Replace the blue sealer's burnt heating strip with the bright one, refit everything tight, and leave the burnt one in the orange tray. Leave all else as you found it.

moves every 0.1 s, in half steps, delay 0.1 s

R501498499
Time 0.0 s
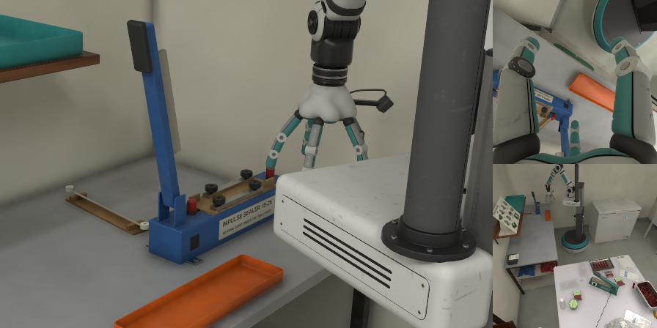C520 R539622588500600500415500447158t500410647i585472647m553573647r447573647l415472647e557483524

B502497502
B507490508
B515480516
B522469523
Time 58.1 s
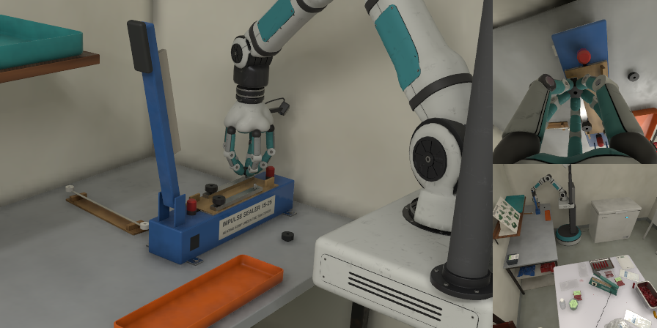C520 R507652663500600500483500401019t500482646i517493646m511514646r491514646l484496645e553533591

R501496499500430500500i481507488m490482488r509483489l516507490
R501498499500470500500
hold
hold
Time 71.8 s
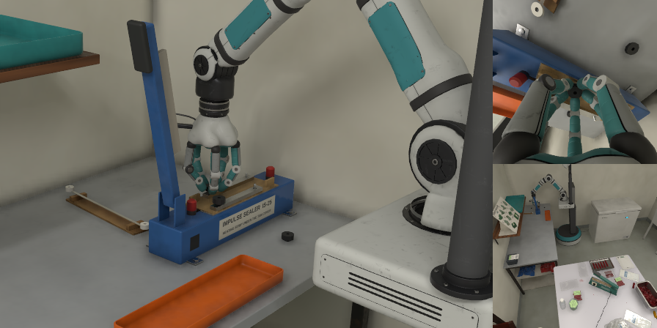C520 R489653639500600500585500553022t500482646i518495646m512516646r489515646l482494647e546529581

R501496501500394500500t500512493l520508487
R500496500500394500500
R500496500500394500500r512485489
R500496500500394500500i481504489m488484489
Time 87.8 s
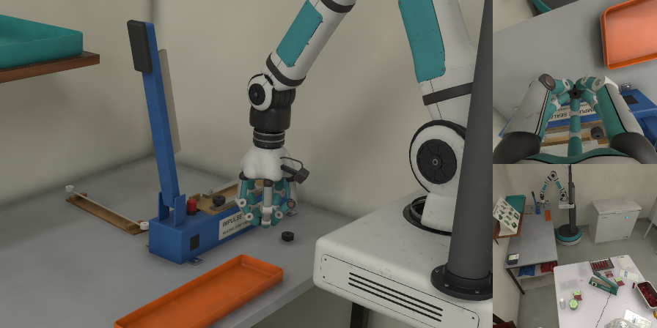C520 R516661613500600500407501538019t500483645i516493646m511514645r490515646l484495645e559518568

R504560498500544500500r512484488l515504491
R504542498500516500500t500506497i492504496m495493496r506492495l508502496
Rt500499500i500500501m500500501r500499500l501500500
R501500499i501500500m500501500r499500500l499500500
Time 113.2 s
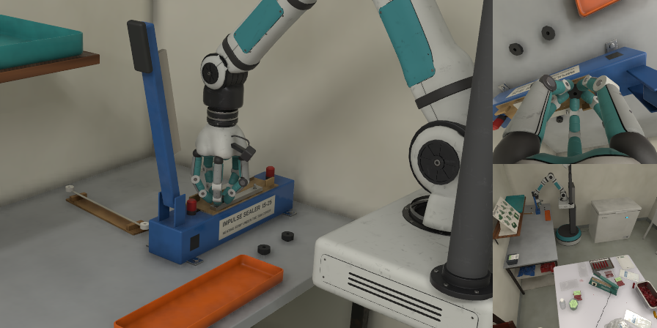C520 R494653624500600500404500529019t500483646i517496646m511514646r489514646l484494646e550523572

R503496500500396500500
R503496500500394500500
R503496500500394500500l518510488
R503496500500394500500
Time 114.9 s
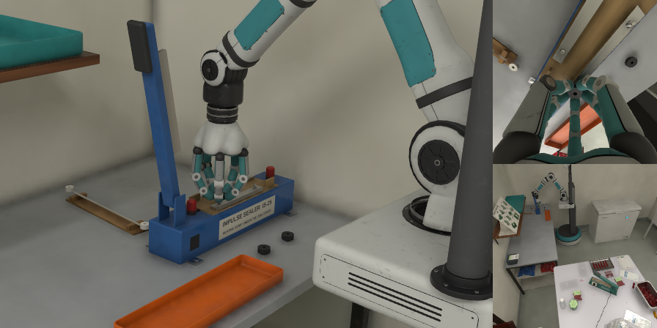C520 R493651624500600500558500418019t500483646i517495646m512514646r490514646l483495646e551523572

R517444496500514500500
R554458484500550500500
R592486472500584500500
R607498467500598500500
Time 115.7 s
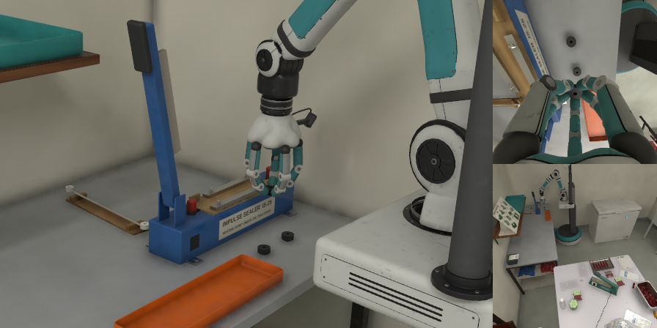C520 R521645615500600500471500404019t500483646i517495646m512514646r490514646l483495646e570513558

R556584482499600499500
R533596489500598500500
R518594495500584500500
R508576499500548500500
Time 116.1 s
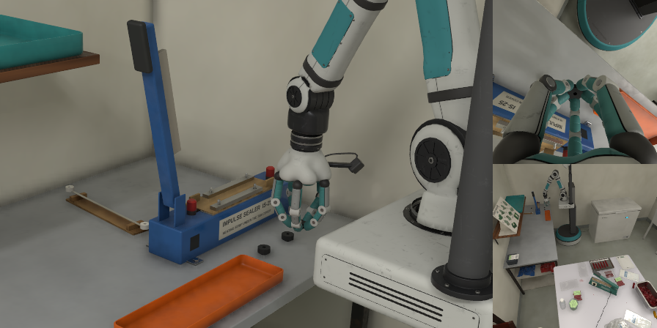C520 R533662611500600500414500448019t500483646i517495646m512514646r490514646l483495646e567515565

R503552500500516500500t500508495i489502494m489490492r508489492l512507492
R503524500t500502499i497501499m497498499r502497499l503502499
Rt500499500i501500500m500501500r500501500l499500500
hold
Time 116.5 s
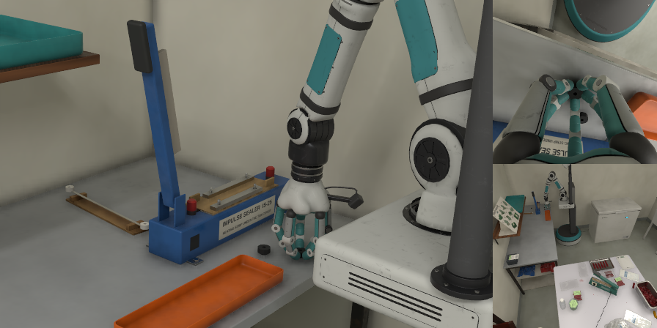C520 R534674611500600499405500468020t500483646i517495646m512515646r490515646l483495646e561520575

Rt500499500m500500499r500500499l499500500
Rt500499500i501499500m500500499r500500499
Rt500496500i503498500m502503500r498503500l497499500
Rt500493500i507497500m503505500r496505500l493498499
Ri506498500m503506500
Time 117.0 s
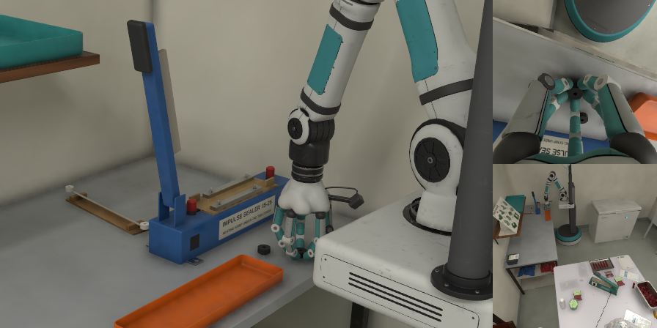C520 R534674611500600500405500468025t500480646i519494646m513516646r488517646l481494647e561520575

Ri504499500m501503500l496498500
Ri501499501r499501501
hold
Rt500500501
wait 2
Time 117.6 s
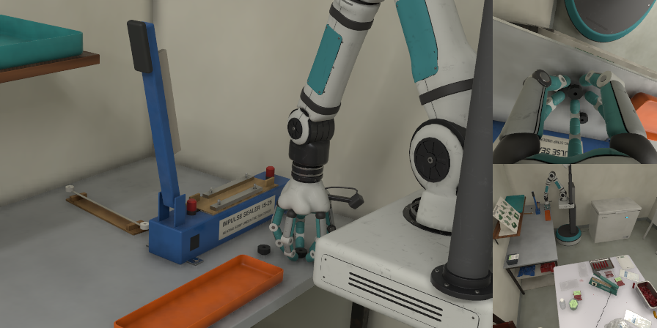C520 R534674611500600500405500468036t500474647i525492647m515521646r485521647l475492646e561520575

R500466500500498500500t500501500i499501500m499499501l501501501
R496430499499492501500
R480404501497482503500m499499500
R459398507495472503500l501500500
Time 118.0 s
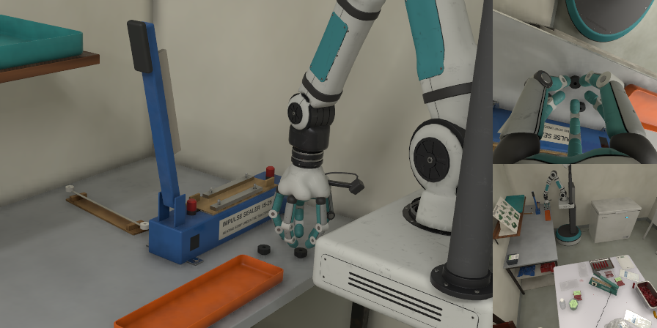C520 R533665611499600499407499464035t500475647i524492647m515520647r485521647l476492647e565517569

R428410511493468505500
R405430514493466507500
R388454518493466507500
R381472520493468507500
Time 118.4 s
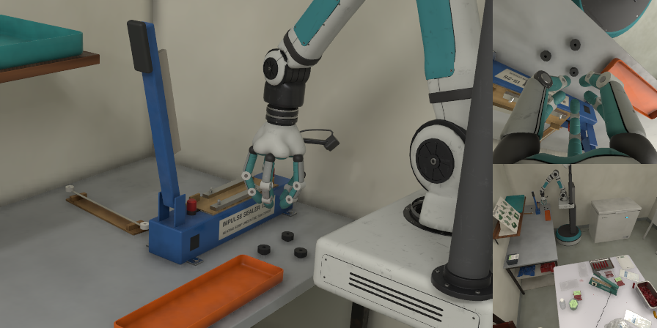C520 R517647613496600495418494443034t500475647i524493647m514520646r485521647l476492647e568514561

R379486519493468507500
R381494517494468510500
R395498516496472510500
R416498514498478509500
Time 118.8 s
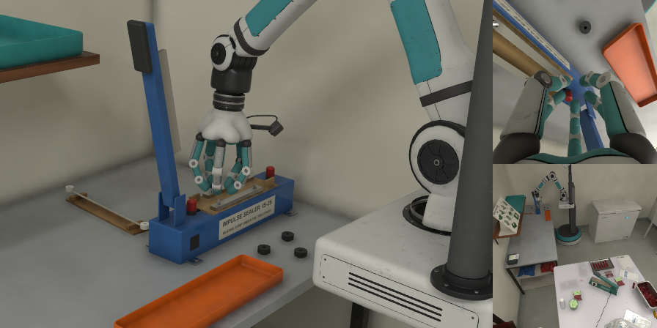C520 R490644617493599489434487426034t500475647i524493647m514520646r485521647l476492647e556519568

R452498506498486506500
hold
R501498501
hold
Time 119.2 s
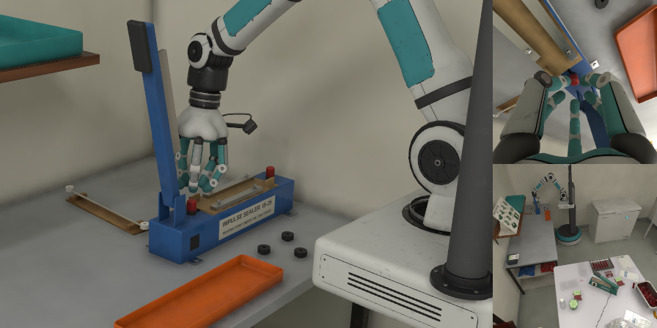C520 R481644618491599487441484421034t500475647i524493647m514520646r485521647l476492647e549523572

R501502501
R501522499501502501500
R500540497t500502500i498500500m499499500r501498500l503501500
R498542496t500506500i495501500m497496500r503496500l506502500
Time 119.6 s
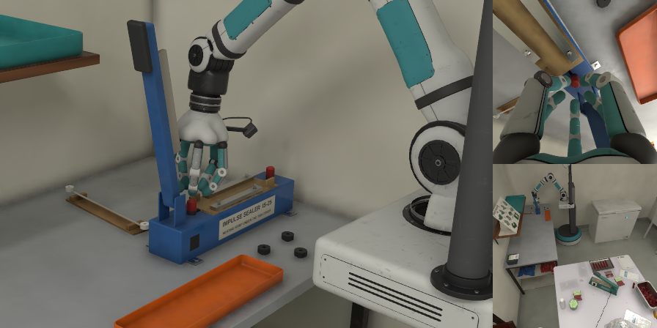C520 R481648618490599488441484421034t500475647i524493647m514520646r485521647l476492647e549524572

R498532496t500509500i492503500m495493500r505493500l509503500
R501518496t500510500i489503500m494491500r506491500l510503499
Rt500506500i494502500m497496500r506491500l506502499
Rt500504499i494502499m498498499r504495499l506502499
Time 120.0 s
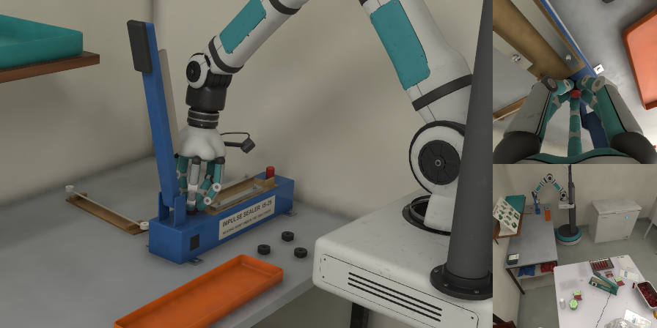C520 R480654618490599488441484421017t500484647i516495648m510514647r490514647l485495647e546526575

Rt500505497i493502496m496495497r504496497l506502497
Rt500513493i483506490m490485490r510487490l516505490
Rt500519488i474508481m484478482r515479482l525508482
Rt500521487i471509479m483476479r517476479l527509479
R503496500i472509479m483476480r517477480l526509480
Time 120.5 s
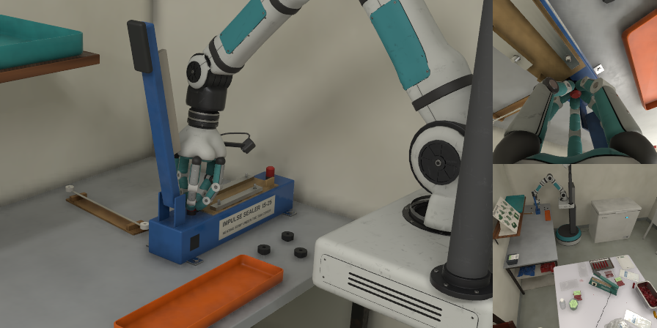C520 R481654618490599488441484421013t500486646i514495647m509513647r491512647l487496646e546526575

R503486500
R503476500l526509481
R503468500
R503470500
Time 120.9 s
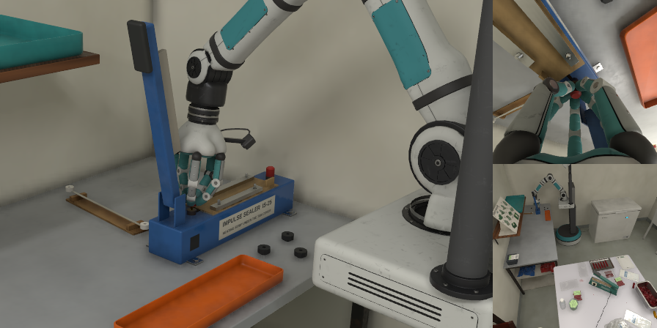C520 R480651618490599488441484421013t500487646i514496647m509513646r491512647l487496646e547525574

R501472501
R501470501
R500464506
R497464519
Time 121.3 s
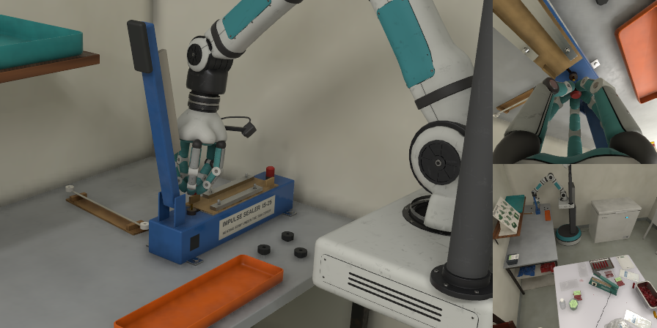C520 R480645618490599488441484421013t500487646i514496647m509513646r491512647l487496646e549523572

R488500550
R477544581
R472568595500502500500
R471568597
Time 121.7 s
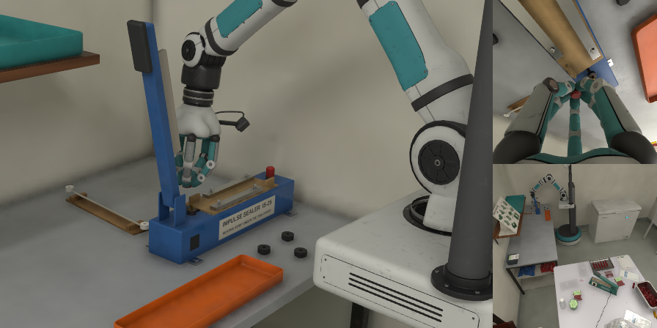C520 R476648630491599487440484421013t500487646i514496647m509513646r491512647l487496646e545528578

R472566595
R472564592501502501500
R475558582
R481546566
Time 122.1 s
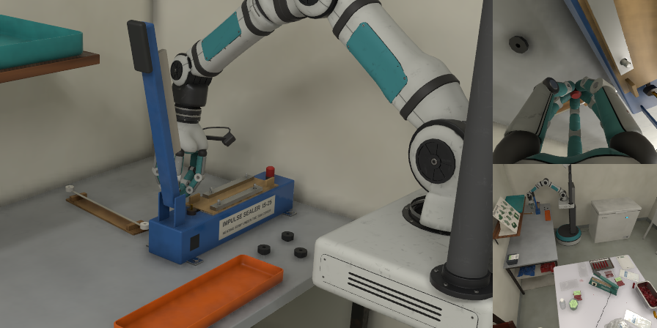C520 R470662650491599487439484422013t500487646i514496647m509513646r491512647l487496646e536545593

R491526537
Rt500519488i473509480m484475480l525510481
R500496500
hold
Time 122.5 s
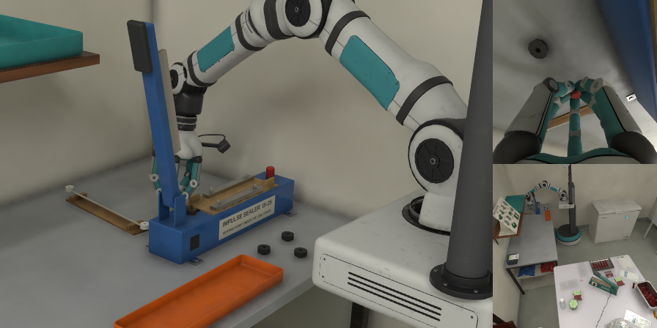C520 R468667657490599488439484422013t500487646i514496647m509513646r491512647l487496646e533555599

R500500500
R500514500
R500526500
R500530500
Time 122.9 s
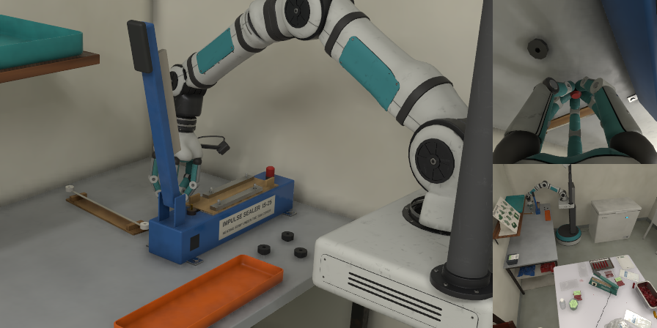C520 R468669657490599488439484422013t500487646i514496647m509512646r491512647l487496646e533556599

R501526499t500515491i479508486m487481486r513482486l519507487
Rt500505497i492503496m495493496r505494496l507503496
R503502500t500499500i500499500m501500500r500501500l499500500
Ri501500500
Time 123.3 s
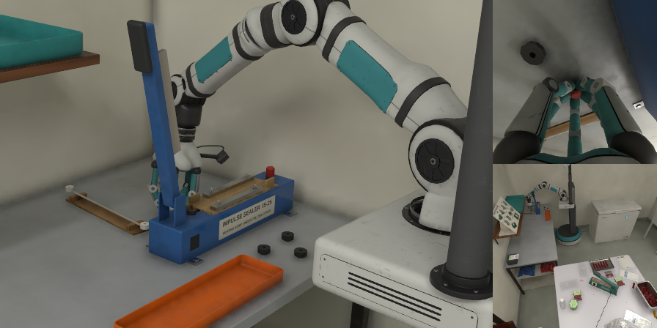C520 R467674657490599488439484422014t500486647i515496647m509513647r491512647l487496646e532558600

R503500500t500499500m500500499r500500499
Ri500500499m500500499r500500499l500500499
Rt500497499i502499499m501502499r498502499l498499499
Rt500492500i506498499m504505500r496505500l493498500
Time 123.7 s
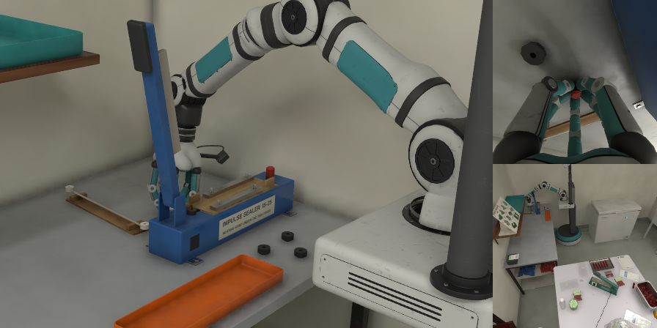C520 R468674658490599488439484422018t500485646i516495647m511515647r490514647l485495646e532558600

Rt500488500i509497499m506508500r494507500l490497500
Rt500488501i507498500m504505500r496505500l493497501
Rt500490501i503499500m501502500
Rt500493501
